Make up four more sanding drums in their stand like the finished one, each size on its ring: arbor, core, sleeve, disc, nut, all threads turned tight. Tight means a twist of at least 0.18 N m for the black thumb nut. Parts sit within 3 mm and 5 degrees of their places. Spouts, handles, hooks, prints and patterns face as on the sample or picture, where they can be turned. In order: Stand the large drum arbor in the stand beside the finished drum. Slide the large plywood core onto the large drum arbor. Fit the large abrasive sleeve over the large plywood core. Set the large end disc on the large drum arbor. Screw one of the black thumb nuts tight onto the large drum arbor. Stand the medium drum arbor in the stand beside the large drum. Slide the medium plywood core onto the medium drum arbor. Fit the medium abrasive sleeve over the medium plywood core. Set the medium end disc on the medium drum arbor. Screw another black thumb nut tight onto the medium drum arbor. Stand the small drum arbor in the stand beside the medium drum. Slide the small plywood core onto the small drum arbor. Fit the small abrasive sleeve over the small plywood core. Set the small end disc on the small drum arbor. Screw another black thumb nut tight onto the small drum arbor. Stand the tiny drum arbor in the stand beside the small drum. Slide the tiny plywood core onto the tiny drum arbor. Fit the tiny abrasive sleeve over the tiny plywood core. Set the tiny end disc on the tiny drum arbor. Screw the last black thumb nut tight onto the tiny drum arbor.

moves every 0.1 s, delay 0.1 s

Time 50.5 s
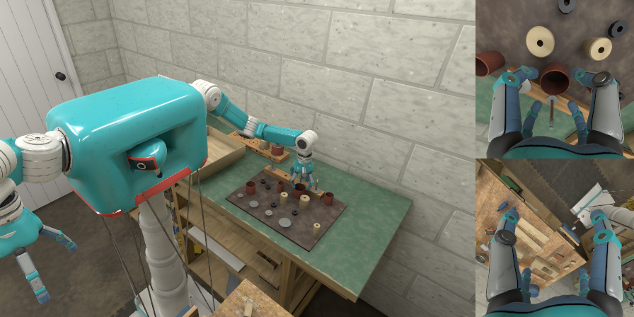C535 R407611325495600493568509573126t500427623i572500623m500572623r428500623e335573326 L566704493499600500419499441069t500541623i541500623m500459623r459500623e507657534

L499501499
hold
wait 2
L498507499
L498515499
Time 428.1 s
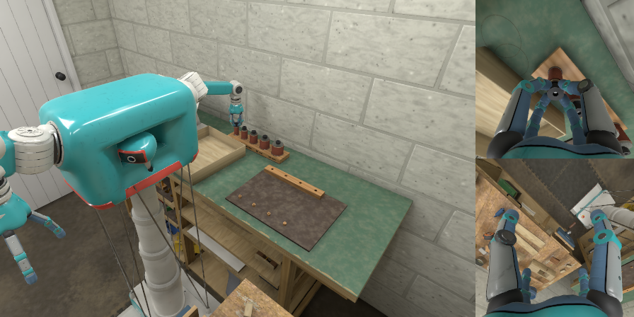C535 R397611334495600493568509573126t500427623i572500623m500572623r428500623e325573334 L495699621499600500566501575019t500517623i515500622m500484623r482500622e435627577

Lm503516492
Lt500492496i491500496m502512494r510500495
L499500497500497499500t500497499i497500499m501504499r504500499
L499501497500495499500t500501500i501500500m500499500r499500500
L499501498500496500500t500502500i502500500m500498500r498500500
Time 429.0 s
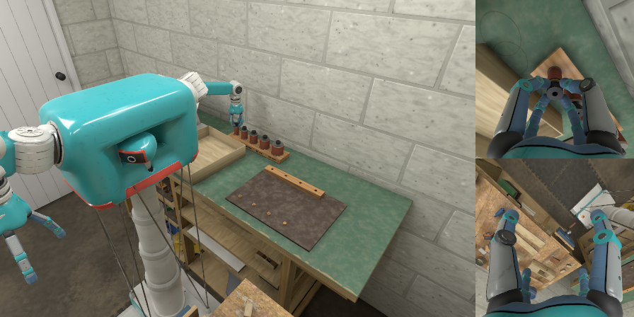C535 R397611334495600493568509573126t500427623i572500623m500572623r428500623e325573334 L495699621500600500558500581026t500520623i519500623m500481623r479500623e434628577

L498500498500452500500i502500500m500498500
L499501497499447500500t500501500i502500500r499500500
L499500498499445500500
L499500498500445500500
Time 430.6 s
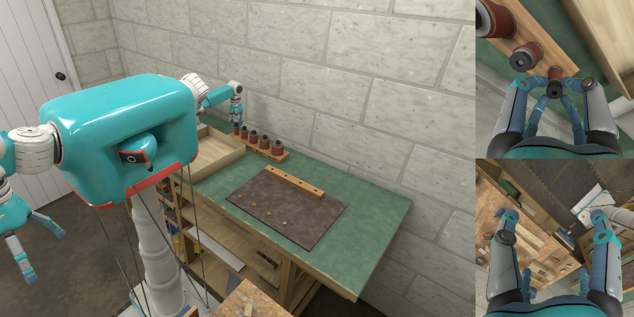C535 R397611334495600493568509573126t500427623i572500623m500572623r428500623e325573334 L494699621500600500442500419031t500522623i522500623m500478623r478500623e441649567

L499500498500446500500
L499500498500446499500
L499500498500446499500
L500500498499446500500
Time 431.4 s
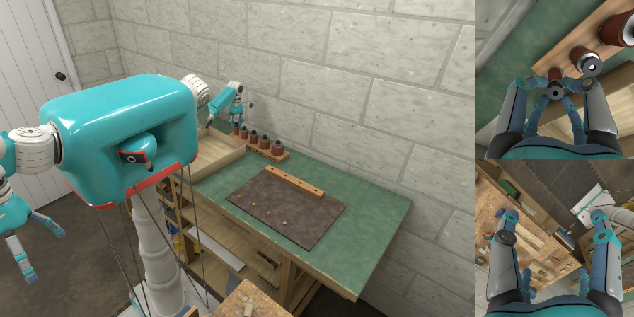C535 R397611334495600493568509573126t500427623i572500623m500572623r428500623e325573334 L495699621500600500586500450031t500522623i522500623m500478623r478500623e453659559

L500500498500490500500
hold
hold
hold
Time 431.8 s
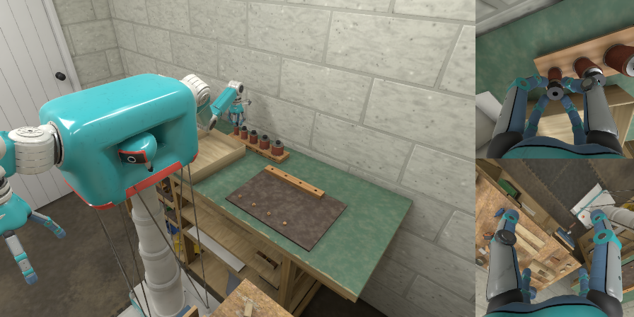C535 R397611334495600493568509573126t500427623i572500623m500572623r428500623e325573334 L495699621499600500597500475031t500522623i522500623m500478623r478500623e456660558

L499501498t500496500i496500500m500505500r504500500
Lt500495500m500506500
Lt500495500i495500500r505500500
Lt500495500i495500500m500506499r505500500
Lt500500499i495500500m500501499r499500500
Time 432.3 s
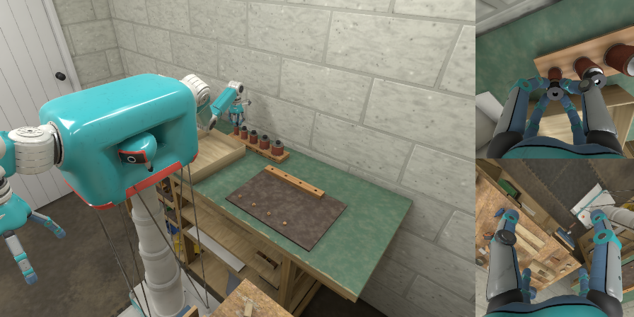C535 R397611334495600493568509573126t500427623i572500623m500572623r428500623e325573334 L495699621499600500597501475023t500518623i519500623m500482624r480500623e456660557

Lt500498499i499500500m500502499r501500499
L499500498500502500500t500494497i494500497m500508496r508500496
L499500498500505500500t500491496i490500494m500513494r513500494
L499500498501514499500i490500495r512500495
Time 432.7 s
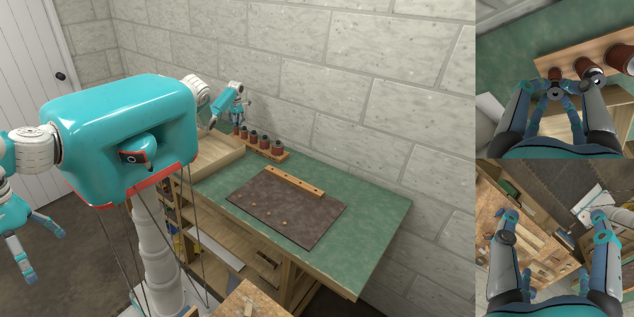C535 R397611334495600493568509573126t500427623i572500623m500572623r428500623e325573334 L495699621499600500596501474022t500518623i517500623m500482623r481500623e456660558

L499500498501524499500t500492497
L499500498500538500500
L499500498500549501500
L499500498500553500500
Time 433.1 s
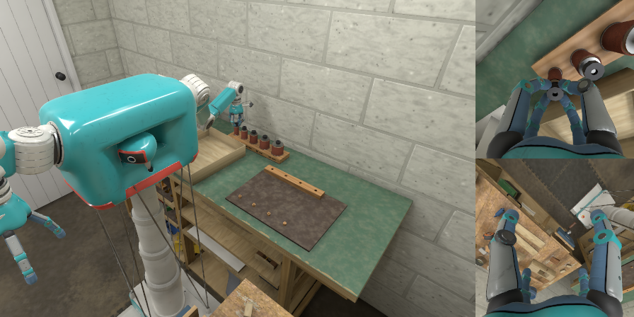C535 R397611334495600493568509573126t500427623i572500623m500572623r428500623e325573334 L495699621500600500581500441020t500517623i516500622m500483623r482500623e452659559

L499500498500554500500
L498500498501555500500
L498500498501554499500
L498500498500554500500
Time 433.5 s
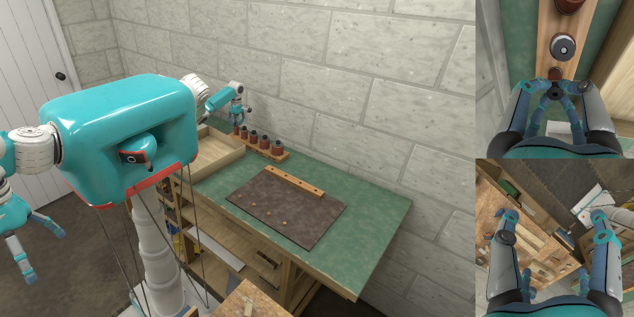C535 R397611334495600493568509573126t500427623i572500623m500572623r428500623e325573334 L495699621499600501511501401020t500517623i516500623m500483623r482500623e445654563

L499500499500554500500t500491496i489500495m500514494r512500495
L499500499500554500500t500490495i487500494m500515493r514500494
L499500498501554500500t500491496i488500495m499514494r512500495
L499500498501554500500t500490495i487500493m499515493r513500494
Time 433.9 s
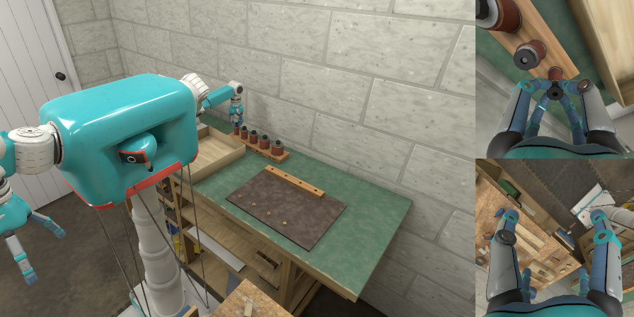C535 R397611334495600493568509573126t500427623i572500623m500572623r428500623e325573334 L495699621500600500435500424020t500517623i516500623m500484623r483500623e440648567

L499500498500555500500t500491496i488500495m499514494r512500495
L499501499500555500500t500493497i491500496m499511495r510500496
L499501499500554500500
L499500498500554500500t500492496i490500495m499512494
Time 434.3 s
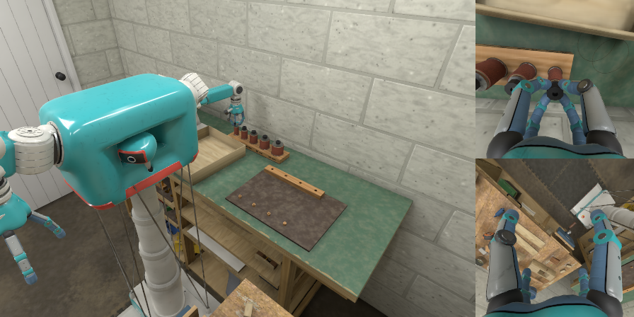C535 R397611334495600493568509573126t500427623i572500623m500572623r428500623e325573334 L495699621500600500401500486020t500517623i516500623m500484623r483500623e437641571

L499501498500555500500t500491495i488500494m499514493r512500494e516492507
L499501498501554499500t500492496i490500495m499512494r511500495
L499501498500555499500m499512494
L499501498500555500500m499511495r510500496
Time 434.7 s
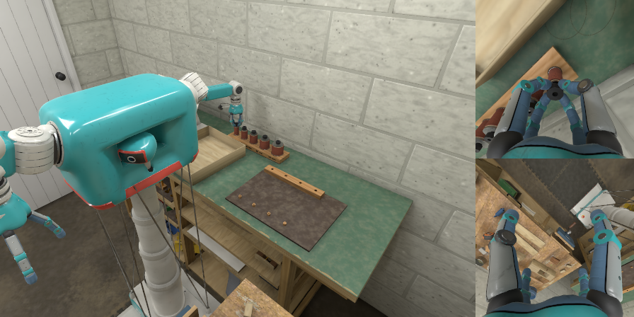C535 R397611334495600493568509573126t500427623i572500623m500572623r428500623e325573334 L495699621500600500429500570020t500517623i516500623m500484623r483500623e435636573

L499501498501555500500m499511495
L499500498501555500500
L499500498500554500500
L499501498500554500500
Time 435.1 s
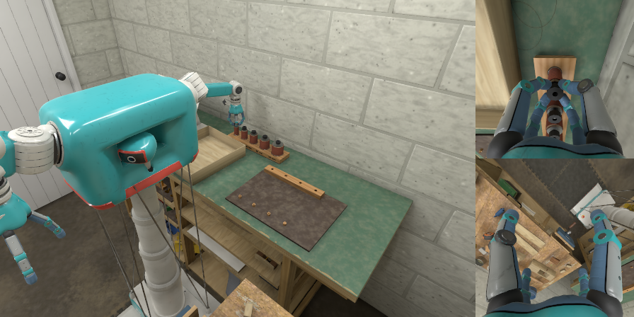C535 R397611334495600493568509573126t500427623i572500623m500572623r428500623e325573334 L495699621500600500504500600020t500517623i516500623m500484623r482500623e435631576

L499501497500551500500
L499500497500532500500
L499501497500511500500
hold
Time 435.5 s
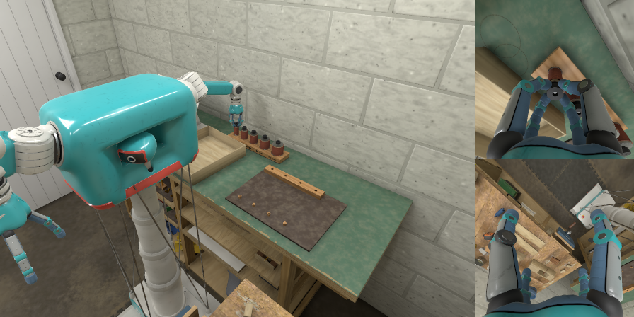C535 R397611334495600493568509573126t500427623i572500623m500572623r428500623e325573334 L495699621499600500566501575020t500517623i516500623m500484623r482500623e435627577

Lm499512494r511500495
Lt500494497i492500496m499510495r509500496
L499500497500497500500t500498499i497500499m500503499r503500499
L499500497500495500500t500501500i501500500m500499500r499500500
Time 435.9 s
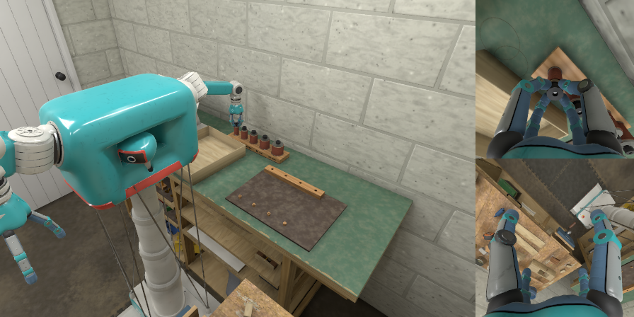C535 R397611334495600493568509573126t500427623i572500623m500572623r428500623e325573334 L495699621499600500567501574020t500517623i516500623m500484623r482500623e435627577

L499501498500496500500t500502500i502500500m500498500r498500500
L499501498500497500500t500503500i503500500m500497500r497500500
L499501498500490500500t500503500i503500500m500497500r497500500
L498500498500480500500t500502500
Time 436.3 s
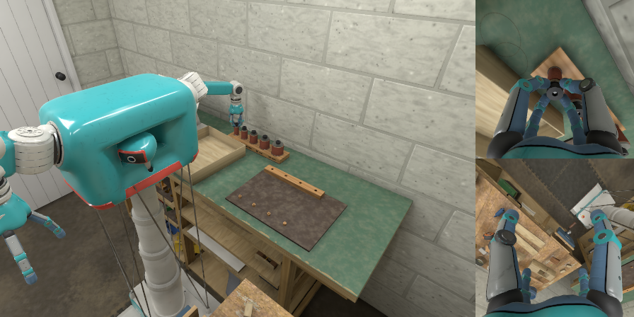C535 R397611334495600493568509573126t500427623i572500623m500572623r428500623e325573334 L495699621499600500561501579026t500520623i519500623m500481623r480500623e435627577

L498500498500464500500e519514498
L499500498500452500500i501500500m500498500
L499501497500447500500i501500500
L499500498500446500500t500501500i501500500
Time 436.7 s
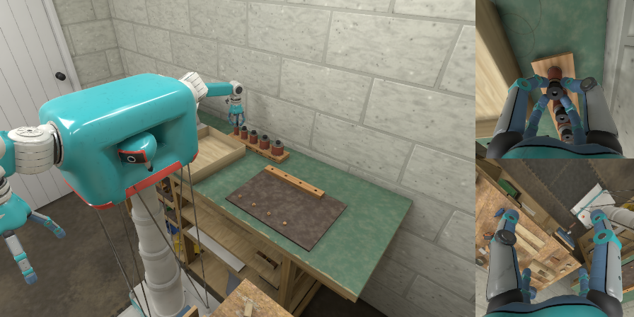C535 R397611334495600493568509573126t500427623i572500623m500572623r428500623e325573334 L495699621500600500506500600029t500521623i521500623m500479623r478500623e435631576

L499500498500446500500i501500500
L498500498500445500500i501500500
L498500498500445500500
L500500498500445499500e523516497
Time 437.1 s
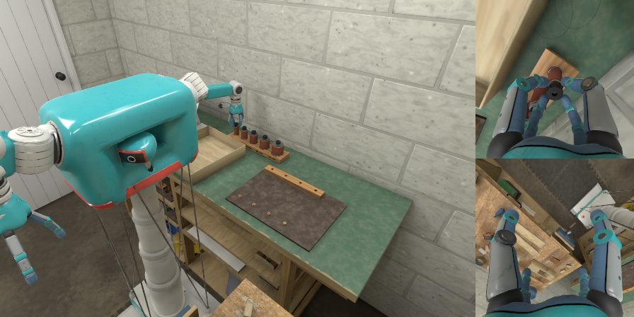C535 R397611334495600493568509573126t500427623i572500623m500572623r428500623e325573334 L495699621500600500439500579031t500522623i522500623m500478624r478500623e435635574

L499501497499446499500
L499501497499445500500
L499500498500445500500
L499500498500445500500
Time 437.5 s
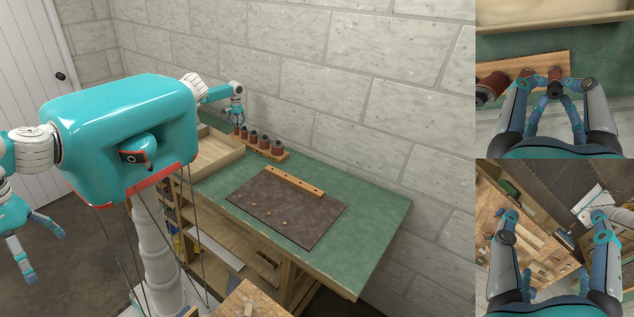C535 R397611334495600493568509573126t500427623i572500623m500572623r428500623e325573334 L495699621500600500400500498031t500522623i522500623m500478624r478500623e437641571

L499500498499445500500
L499500498499445500500e527513496
L499500498500445500500
L500500498500445500500
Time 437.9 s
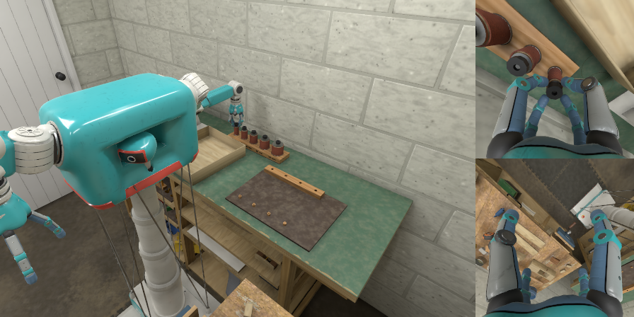C535 R397611334495600493568509573126t500427623i572500623m500572623r428500623e325573334 L495699621500600500434500425031t500522623i522500623m500478624r478500623e440647568

L499500498500446500500
L499500498500446499500
L500500498500445499500
L499500498499446500500
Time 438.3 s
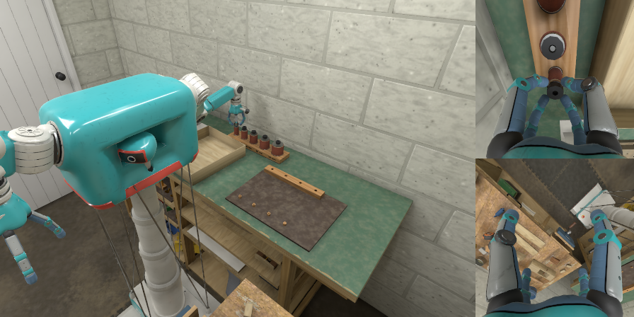C535 R397611334495600493568509573126t500427623i572500623m500572623r428500623e325573334 L495699621500600500511500401031t500522623i522500623m500478624r478500623e444653564

L499500498499446500500
L499499499500446500500
L499499499500446500500
L499500498500449500500
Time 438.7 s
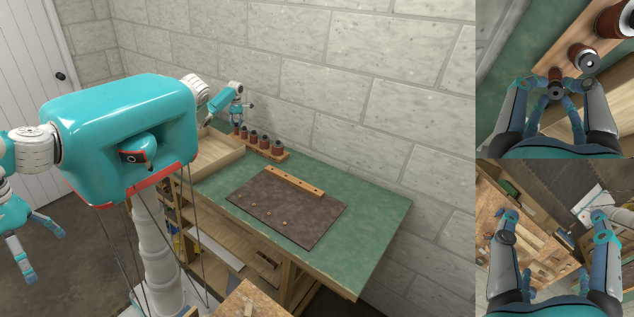C535 R397611334495600493568509573126t500427623i572500623m500572623r428500623e325573334 L494699621500600500580500440031t500522623i522500623m500478624r478500623e451657560

L500500498500468500500
hold
hold
hold
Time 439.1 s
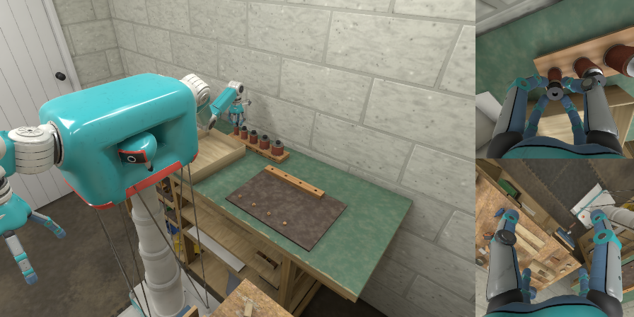C535 R397611334495600493568509573126t500427623i572500623m500572623r428500623e325573334 L495699621499600500597501475031t500522623i522500623m500478624r478500623e455660558

hold
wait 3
Lt500495500i495500500m500506500r505500500
L499501498
Lt500495500i495500500m500506500r505500500
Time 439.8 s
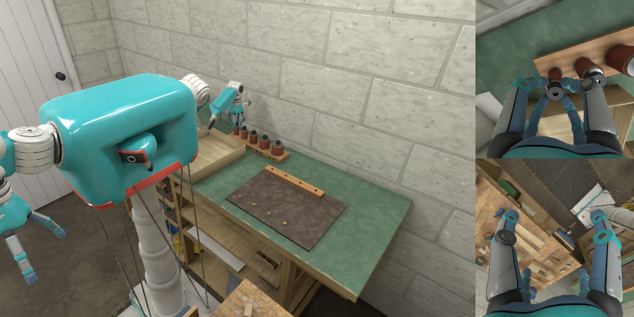C535 R397611334495600493568509573126t500427623i572500623m500572623r428500623e325573334 L495699621499600500597501475029t500521623i521500623m500479624r479500623e455660558

Lt500495500i495500500m500506500r501500500
Lt500500499i495500500m500501499
Lt500501500i497500500
L499500499500502499500t500495498i495500497m500509496r508500497
L499500498500505499500t500491496i490500494m500514494r513500494
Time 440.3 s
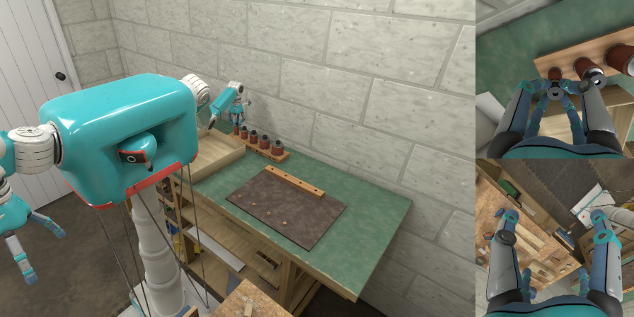C535 R397611334495600493568509573126t500427623i572500623m500572623r428500623e325573334 L495699621499600500597501475023t500518623i516500624m500482624r481500624e455660558

L499500498500514500500i490500494m500514494r513500494
L500500498501525500500i490500495
L499500498501538500500r512500495
L499500498500548500500t500493497
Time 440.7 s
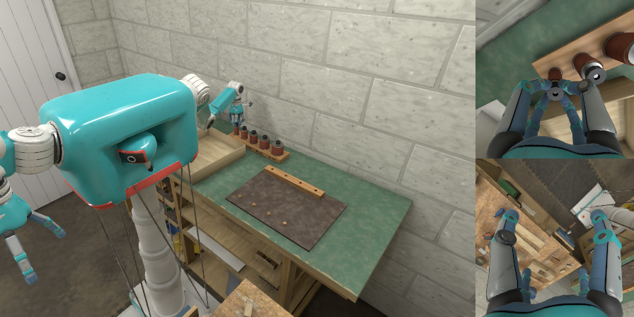C535 R397611334495600493568509573126t500427623i572500623m500572623r428500623e325573334 L495699621500600500589500454020t500516623i515500623m500483623r482500623e453659559

L499500498500553500500
L499500498500555500500
L499500498500555500500
L499500499501554500500
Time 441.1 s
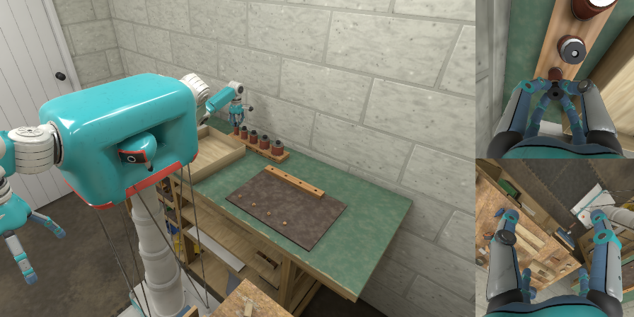C535 R397611334495600493568509573126t500427623i572500623m500572623r428500623e325573334 L495699621500600500541500409020t500517623i515500623m500484623r482500623e447654563

L498500499501554499500
L498500498500554500500
L499500499500554500500t500491496i488500495m500515493r514500494
L499500499500554500500t500490495i487500494m500517492r515500493
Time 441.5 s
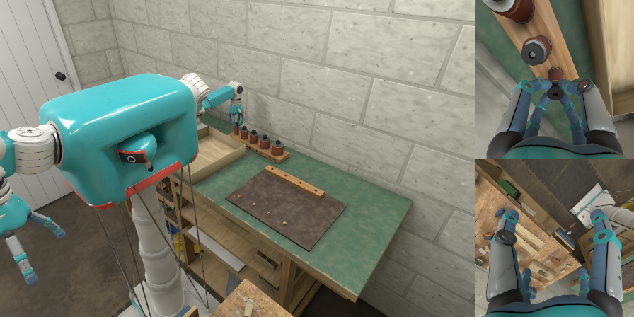C535 R397611334495600493568509573126t500427623i572500623m500572623r428500623e325573334 L495699621500600500452500412020t500517623i515500623m500484623r482500623e441649567

L498500499501555500500t500489495i486500493r516500492
L499501499501555500500
L499501499500554500500m501517491r515500493e515489510
L499500499500554500500m501517491
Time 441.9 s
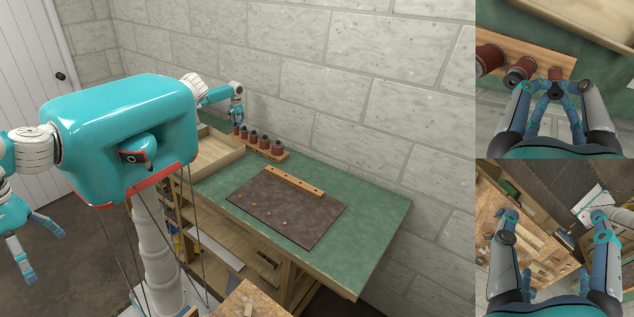C535 R397611334495600493568509573126t500427623i572500623m500572623r428500623e325573334 L495699621500600500403500476019t500516623i515500623m500484623r483500623e437642570

L499501499500554500500
L499501498501555499500
L499501498501555499500
L499501499500555500500
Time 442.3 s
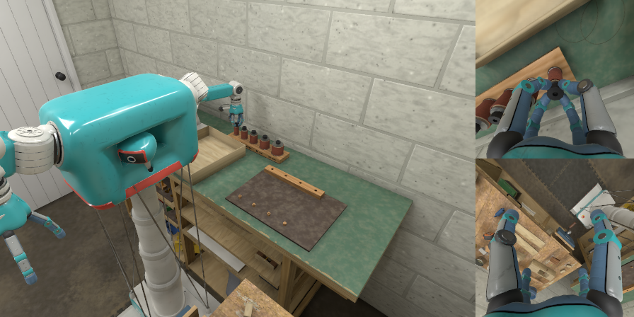C535 R397611334495600493568509573126t500427623i572500623m500572623r428500623e325573334 L495699621500600500416500554019t500516623i515500623m500484623r483500623e436637573

L499501499500554500500
L500500498501554500500
L499501498501555500500m501517491
L499501498500554500500m501517491e520499505
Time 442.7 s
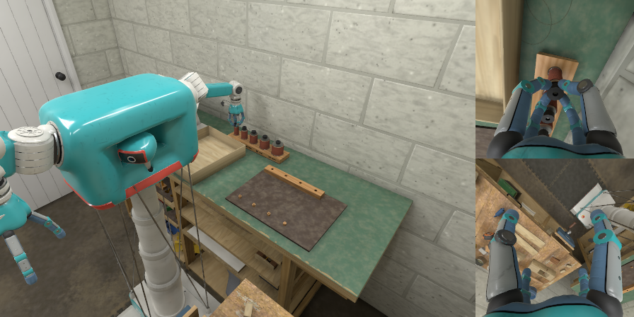C535 R397611334495600493568509573126t500427623i572500623m500572623r428500623e325573334 L495699621500600500473500596019t500516623i515500623m500484623r483500623e435631575

L499500498500554500500i487500494m501517491
L499501498500551500500m501517491
L499501498500532500500m502517491
L499500498500511499500m502517491
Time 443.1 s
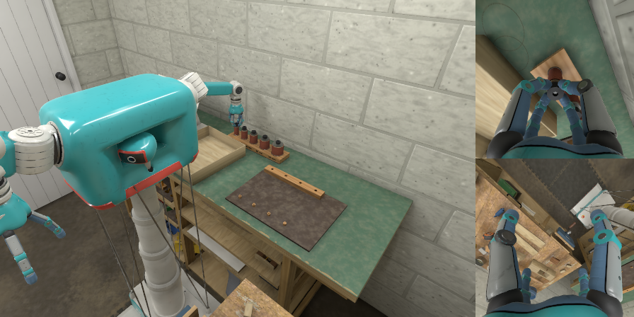C535 R397611334495600493568509573126t500427623i572500623m500572623r428500623e325573334 L495699621499600500559501581019t500516623i515500623m500484623r483500623e435628577

Lm502518491
L499501497500500500500m502518491
Lt500492496i490500495m501514493r512500494
L499501497500497500500t500497499i497500499m500505498r504500499
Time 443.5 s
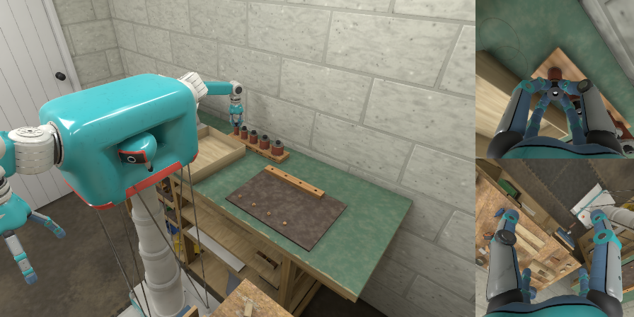C535 R397611334495600493568509573126t500427623i572500623m500572623r428500623e325573334 L495699621500600500567500574019t500516623i515500623m500484623r483500623e435628577

L499501498500495500500t500501500i501500500m500499500r499500500
L499501498500496500500t500502500i502500500m500498500r498500500
L499501498500497500500t500503500i503500500m500497500r497500500
L499501498500490500500t500504500i504500500m500496500r496500500
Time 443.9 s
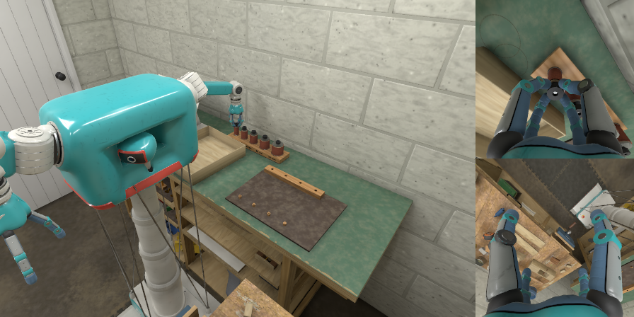C535 R397611334495600493568509573126t500427623i572500623m500572623r428500623e325573334 L495699621500600500563500577023t500518623i517500623m500482624r481500624e435628577

L499500498500479500500t500503500r497500500
L498500498500464500500i503500500m500497500
L498500498500452500500
L499500497500447500500
